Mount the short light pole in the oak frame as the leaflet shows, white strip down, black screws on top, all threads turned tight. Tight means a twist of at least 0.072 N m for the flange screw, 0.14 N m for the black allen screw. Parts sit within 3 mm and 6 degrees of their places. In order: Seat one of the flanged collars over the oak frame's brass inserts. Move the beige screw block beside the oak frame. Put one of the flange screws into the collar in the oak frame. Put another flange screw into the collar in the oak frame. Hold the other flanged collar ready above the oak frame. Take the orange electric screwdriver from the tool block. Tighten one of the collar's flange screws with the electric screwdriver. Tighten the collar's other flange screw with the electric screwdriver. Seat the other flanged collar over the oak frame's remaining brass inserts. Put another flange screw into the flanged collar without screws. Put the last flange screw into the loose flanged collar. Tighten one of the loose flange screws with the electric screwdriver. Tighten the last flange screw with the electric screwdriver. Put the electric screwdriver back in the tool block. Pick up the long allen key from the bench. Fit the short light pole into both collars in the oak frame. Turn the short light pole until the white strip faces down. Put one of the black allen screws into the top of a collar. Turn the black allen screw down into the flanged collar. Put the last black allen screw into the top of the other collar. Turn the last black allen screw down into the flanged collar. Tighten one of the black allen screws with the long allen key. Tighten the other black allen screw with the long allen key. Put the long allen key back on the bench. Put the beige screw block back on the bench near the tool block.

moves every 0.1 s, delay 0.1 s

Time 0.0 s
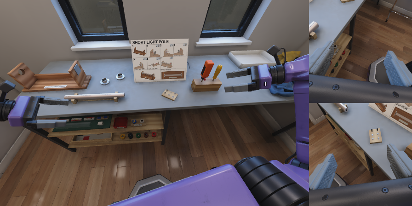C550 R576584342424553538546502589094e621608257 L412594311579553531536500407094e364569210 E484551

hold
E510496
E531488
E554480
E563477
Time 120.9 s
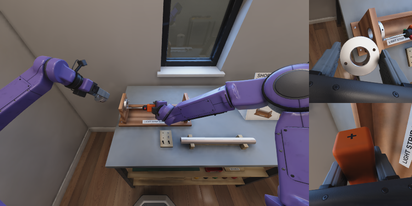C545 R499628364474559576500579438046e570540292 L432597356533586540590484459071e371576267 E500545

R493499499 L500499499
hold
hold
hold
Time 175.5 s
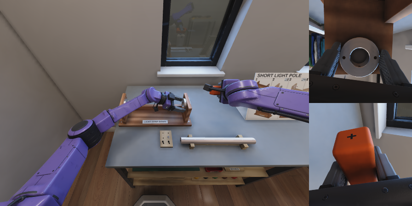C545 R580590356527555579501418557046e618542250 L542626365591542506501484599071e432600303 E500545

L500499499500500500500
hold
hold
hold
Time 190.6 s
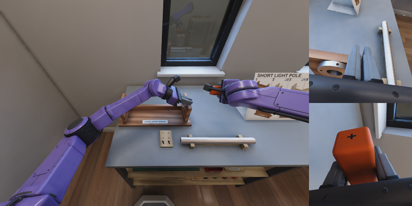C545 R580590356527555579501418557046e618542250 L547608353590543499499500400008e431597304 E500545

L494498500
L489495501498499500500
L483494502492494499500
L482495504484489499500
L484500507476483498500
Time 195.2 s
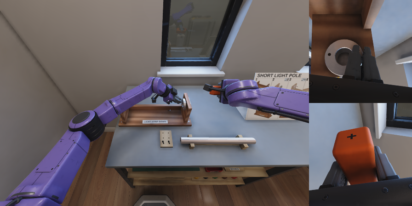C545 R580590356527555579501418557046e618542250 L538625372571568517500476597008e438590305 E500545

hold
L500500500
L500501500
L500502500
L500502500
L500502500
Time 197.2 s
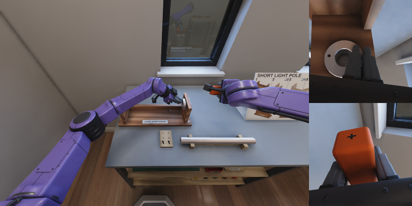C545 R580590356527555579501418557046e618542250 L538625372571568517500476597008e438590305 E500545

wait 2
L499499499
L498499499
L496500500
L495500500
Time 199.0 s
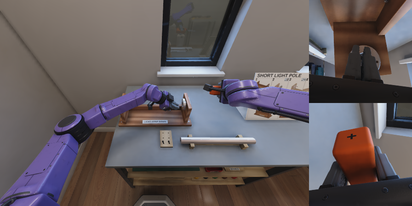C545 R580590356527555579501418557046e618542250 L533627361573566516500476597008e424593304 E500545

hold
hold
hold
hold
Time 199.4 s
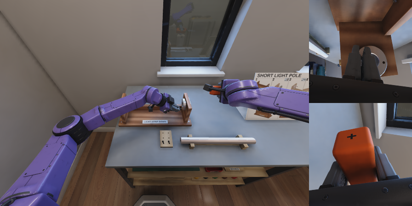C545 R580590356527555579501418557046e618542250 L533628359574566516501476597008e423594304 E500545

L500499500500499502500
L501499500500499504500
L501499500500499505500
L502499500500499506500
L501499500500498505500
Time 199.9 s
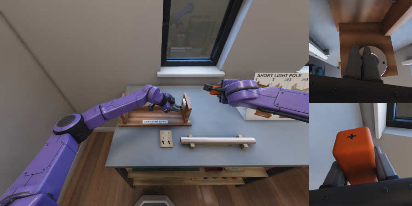C545 R580590356527555579501418557046e618542250 L534628359571568516501476597008e424592304 E500545

L502499499500499504500
L502500499
L502499500500500501500
L503500500
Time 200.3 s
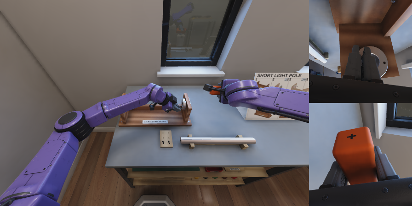C545 R580590356527555579501418557046e618542250 L534628359567572517501476597008e426590305 E500545

L504499500
L505499499
L504499499
L504499499
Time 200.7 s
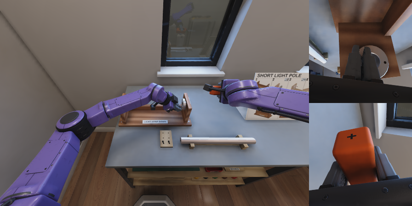C545 R580590356527555579501418557046e618542250 L536628359567572517501477597008e428589305 E500545

L503499500
hold
hold
hold
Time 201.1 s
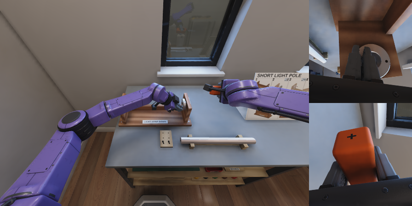C545 R580590356527555579501418557046e618542250 L537628359567572517501477597008e429589305 E500545

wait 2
L501499499500500501500
L501498499
L501498499500500502500
L501497499
L501497499
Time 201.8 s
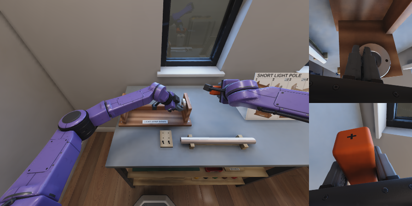C545 R580590356527555579501418557046e618542250 L537627359566573517501477597008e430589305 E500545

L501497499
L501498499
L501498499
hold
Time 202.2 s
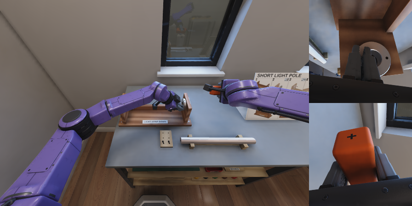C545 R580590356527555579501418557046e618542250 L538626358565574517501477597008e430588306 E500545

L501499500
hold
L500499500501499501500
hold
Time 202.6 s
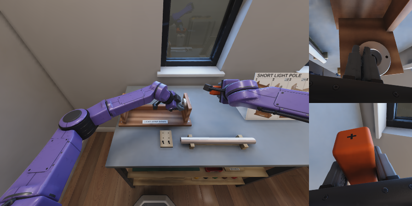C545 R580590356527555579501418557046e618542250 L539626359565574517501477597008e431588306 E500545

L500499499500500500500
hold
hold
hold
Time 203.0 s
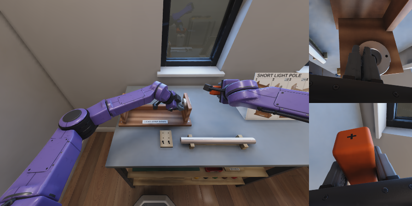C545 R580590356527555579501418557046e618542250 L538626358565574518501476597008e431587306 E500545

hold
L500500500
L501500500
L502500500
hold
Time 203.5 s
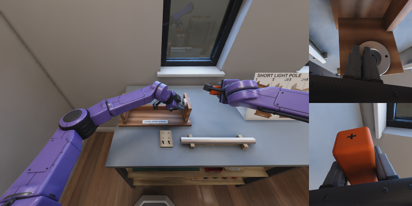C545 R580590356527555579501418557046e618542250 L539626359565574517501476597008e431587306 E500545

L503500499
L504500499
L500500500
hold
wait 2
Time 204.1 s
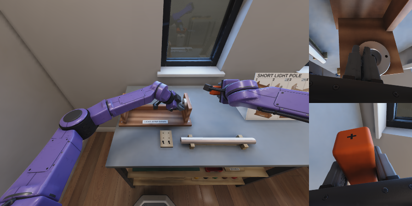C545 R580590356527555579501418557046e618542250 L539626359565574517501476597008e431587306 E500545

hold
hold
L501500499500500500510
L501500499500500500506
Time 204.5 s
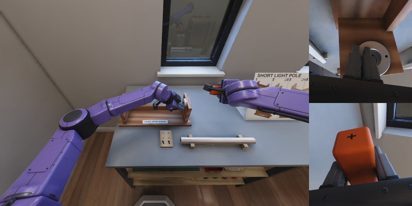C545 R580590356527555579501418557046e618542250 L539626359565574517501476597008e431587306 E500545

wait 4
L500499500
L499500500
L498500500
hold
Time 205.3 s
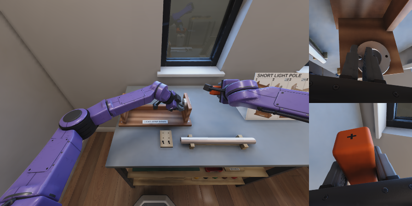C545 R580590356527555579501418557046e618542250 L539626359565574517501476597014e431587306 E500545

hold
hold
L499500499500500500486
hold
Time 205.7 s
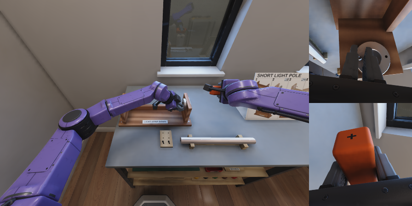C545 R580590356527555579501418557046e618542250 L538626359565574517501476597014e431588306 E500545

hold
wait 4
L501499500
hold
L502499499
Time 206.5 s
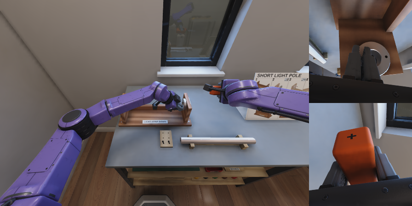C545 R580590356527555579501418557046e618542250 L538626359565574517501476597008e430588306 E500545

L502499499
L503499500
L504499500
L500500500
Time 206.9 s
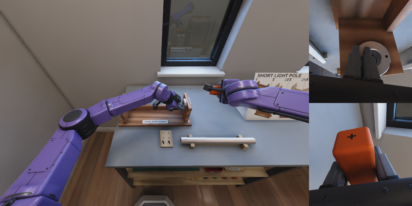C545 R580590356527555579501418557046e618542250 L539626358565574517501477597008e431587306 E500545

hold
hold
hold
hold
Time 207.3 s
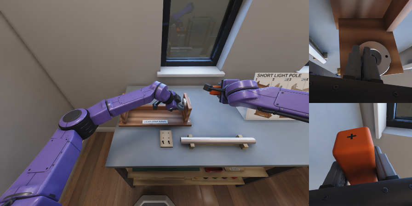C545 R580590356527555579501418557046e618542250 L538626359565574517501476597008e431587306 E500545

hold
L501499500500500500512
hold
hold
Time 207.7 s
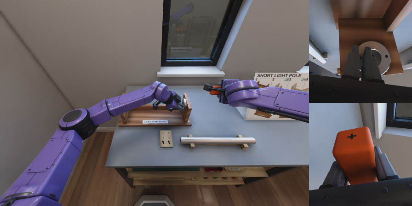C545 R580590356527555579501418557046e618542250 L539626359565574517501476597020e431587306 E500545

L500500499
hold
L499500499
L498500499
L494499499
L488498500501501501503
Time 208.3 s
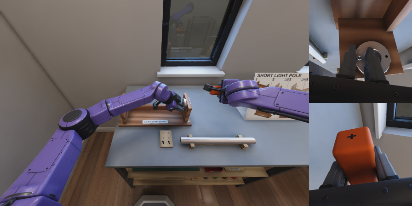C545 R580590356527555579501418557046e618542250 L538626358565574517501476597020e431587306 E500545

L478496502502504503500
L468496504503509506503
L456499508505518511500
L449502511508526516504
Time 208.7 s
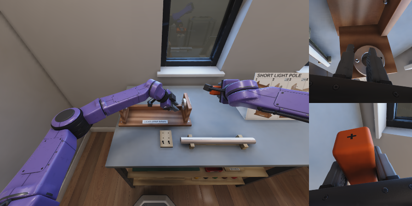C545 R580590356527555579501418557046e618542250 L529625360562577515509474596026e426586305 E500545

L444506514509531520500
L443507516510534523503
L442509517511535524500
L442508518511536523500
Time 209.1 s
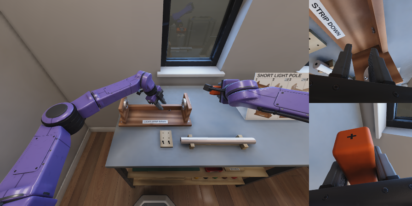C545 R580590356527555579501418557046e618542250 L509627365544590504553471580033e423579305 E500545

L443508518510534522500
L448506517510532521500
L459505514508525517500
L472503510506517512500
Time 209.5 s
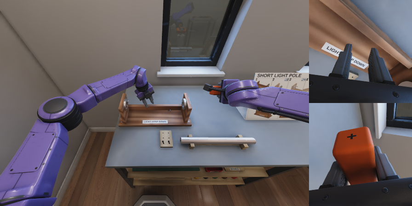C545 R580590356527555579501418557046e618542250 L488630372520598503587481546033e425573305 E500545

L485502505503509507500
hold
hold
hold
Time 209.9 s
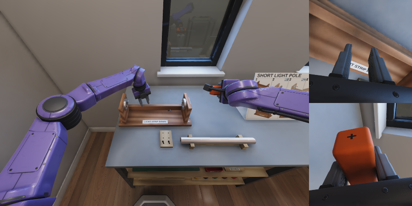C545 R580590356527555579501418557046e618542250 L483631374512599505593487535033e425571305 E500545

L499499500 B500500496
B500500482
R500499499 L500499500 B500500463
R502499498 L503499499 B500500447
L504499499 B500500439
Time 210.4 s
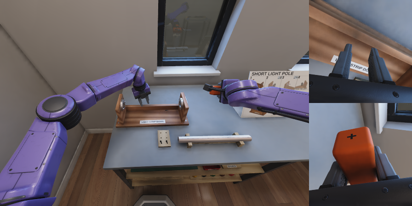C545 R580590356527555579501418557046e619541250 L483631374512599505593487535033e426571305 E500545

R503499498 B500500438
B500500446
B500500460
R497499500 B500500479
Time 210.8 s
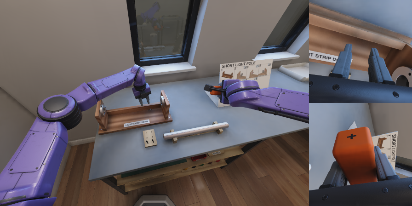C545 R580590356527555579501418557046e618542249 L483631374512599505593487535033e425571305 E500545

hold
R496499501 L497500500
hold
hold
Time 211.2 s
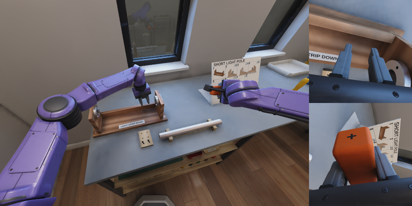C545 R580590356527555579501418557046e618542250 L483631374512599505593487535033e426571305 E500545

hold
L500500499500500500497
L500504499500501501500
L499509499499501502497
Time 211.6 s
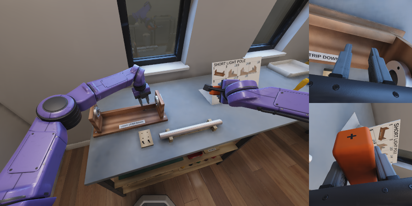C545 R580590356527555579501418557046e618541250 L483631374512599505593487535032e425571305 E500545

L500517498499502503500
L500523498499503503500
L500527498499503503500
L500528499499502503500
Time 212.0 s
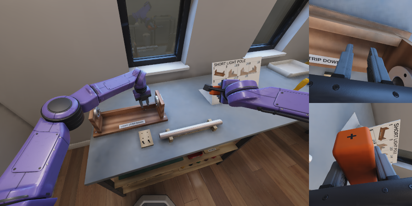C545 R580590356527555579501418557046e618541250 L483637374509600503594491533029e427573305 E500545

L499525500
L499522501
L499516501
L500512501
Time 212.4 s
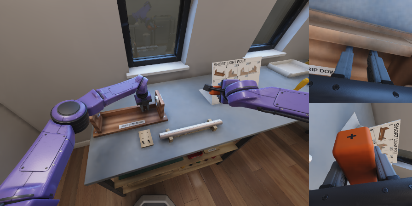C545 R580590356527555579501418557046e618541250 L483646374506600502595494531029e430577306 E500545

L500507500
L500504500
L499502500
hold
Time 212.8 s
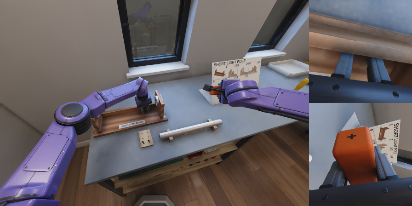C545 R580590356527555579501418557046e618541250 L483650374506600502595493531029e431579306 E500545

L499501500500500500497
hold
L500501500500500500497
hold
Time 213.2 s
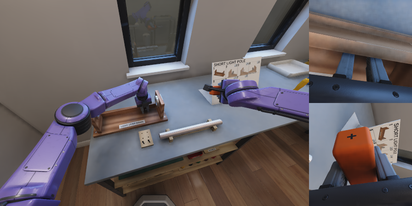C545 R580590356527555579501418557046e618541250 L483650374506600502595494531023e431580306 E500545

L500500500500500500497
hold
L500500500500500499497
hold
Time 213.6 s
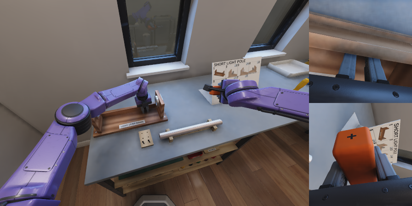C545 R580590356527555579501418557046e618541250 L483650374506600502595494531020e431580306 E500545

hold
hold
L500499499
L500497498500499500500
L500494496500493500500
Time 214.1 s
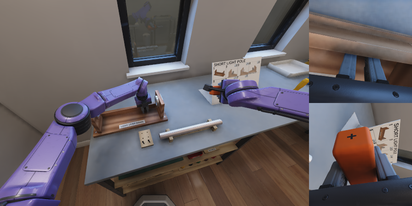C545 R580590356527555579501418557046e618541250 L483650374507600502595493531020e431580306 E500545

L500493495500485500500
L500495494500475500500
L499497493500467500500
L498498493500461500500
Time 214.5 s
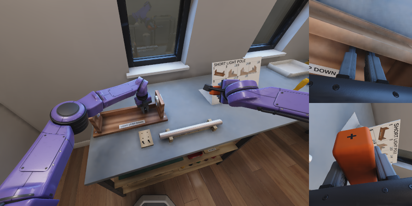C545 R580590356527555579501418557046e618541250 L483648372506600503588493547020e428578306 E500545

L498499493500458500500
L498500493500457500500
L498500492500457500500
L498500492500458500500
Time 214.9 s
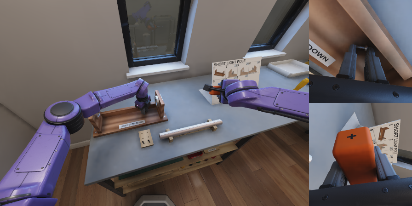C545 R580590356527555579501418557046e618541250 L482648370504600506552493585020e425577305 E500545

L498500492500458500500
L498501493500462500500
L498502494500468500500
L499504495499478500500
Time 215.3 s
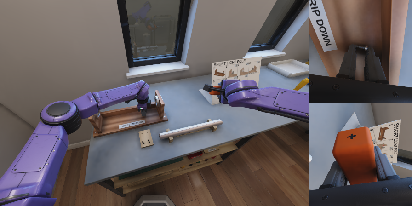C545 R580590356527555579501418557046e618541250 L481648367500600507501493600020e423577305 E500545

L499505497499487500500
L500504499500494500500
L500503500
hold
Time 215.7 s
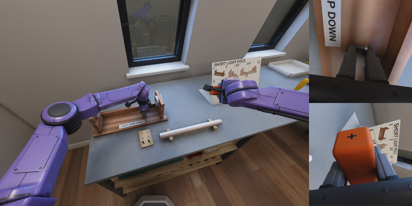C545 R580590356527555579501418557046e618541250 L481650366499600506480493598020e423578305 E500545

L500501499
hold
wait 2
L499500500500500500506
hold
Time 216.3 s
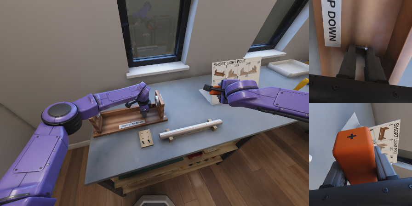C545 R580590356527555579501418557046e618541250 L481650366499600507480493598020e423578305 E500545

hold
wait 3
L500498500
L500495500
L500492500500504500500
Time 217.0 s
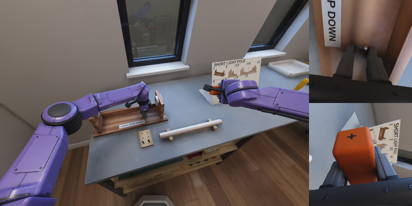C545 R580590356527555579501418557046e618541250 L481650366498600507479493598026e423578305 E500545

L499490500500509500500
L498490501499518500500
L497493502499528501500
L497496503498536501500
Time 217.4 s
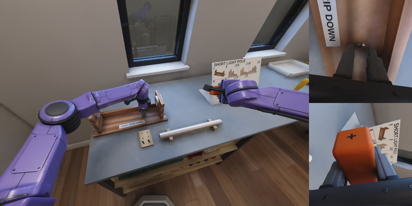C545 R580590356527555579501418557046e618541250 L481646366499600506495494600026e422577305 E500545

L497498504498540501500
L496499504498542501500
L496500504499542501500
L496500503499543501500
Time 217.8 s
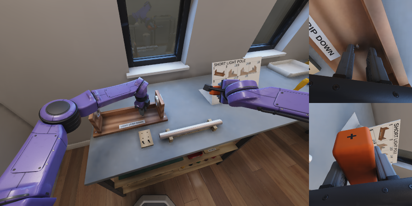C545 R580590356527555579501418557046e618541250 L480646368501600504546497589026e423575305 E500545

L496499503499542501500
L496499503498541501500
L496499503498539501500
L496500503499534501500
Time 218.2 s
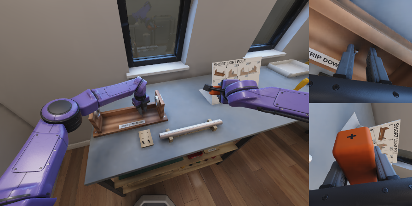C545 R580590356527555579501418557046e618541250 L478646369501600501585499553026e424575305 E500545

L497499502499525500500
L498499501500515500500
L499499501500507500500
L500500500
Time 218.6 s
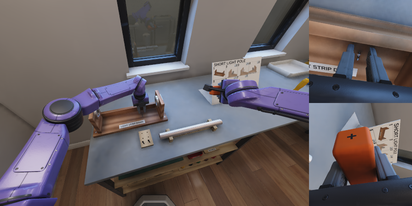C545 R580590356527555579501418557046e618541250 L477646370500600500597500525026e426575305 E500545

hold
hold
hold
L499502499500500500491
L499504499
